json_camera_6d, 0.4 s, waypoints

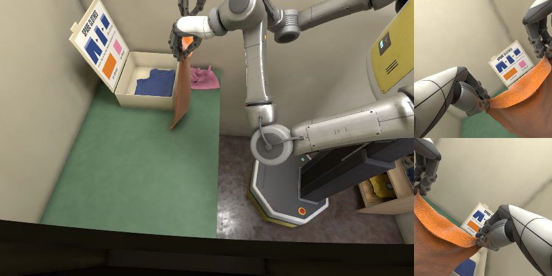R -69 -436 731, -35 48 81, -94 -14 -32, 0, tips 17 42 135, 26 56 136, 6 55 137, -11 52 131. L -78 -267 632, -34 42 84, 92 32 22, 0, tips 17 -42 134, 25 -56 136, 8 -56 136, -11 -51 132. Base. Camera 1654, 3 -50 -87
{"right": {"position": [-0.069, -0.436, 0.731], "rotation": [0.039, 0.866, -0.498, -0.936, -0.143, -0.322], "gripper": 0.000, "thumb": [0.017, 0.042, 0.135], "index": [0.026, 0.056, 0.136], "middle": [0.006, 0.055, 0.137], "ring": [-0.011, 0.052, 0.131]}, "left": {"position": [-0.078, -0.267, 0.632], "rotation": [0.172, -0.852, 0.494, 0.923, 0.315, 0.222], "gripper": 0.000, "thumb": [0.017, -0.042, 0.134], "index": [0.025, -0.056, 0.136], "middle": [0.008, -0.056, 0.136], "ring": [-0.011, -0.051, 0.132]}, "base": [0.000, 0.000, 0.000]}

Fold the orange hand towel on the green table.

{"right": {"position": [-0.077, -0.442, 0.693], "rotation": [0.040, 0.868, -0.494, -0.928, -0.151, -0.340], "gripper": 0.000, "thumb": [0.022, 0.079, 0.118], "index": [0.020, 0.035, 0.127], "middle": [0.005, 0.044, 0.130], "ring": [-0.011, 0.051, 0.131]}, "left": {"position": [-0.087, -0.274, 0.594], "rotation": [0.173, -0.851, 0.496, 0.914, 0.326, 0.241], "gripper": 0.000, "thumb": [0.021, -0.075, 0.118], "index": [0.020, -0.037, 0.127], "middle": [0.006, -0.046, 0.131], "ring": [-0.011, -0.052, 0.132]}, "base": [0.000, 0.000, 0.000]}
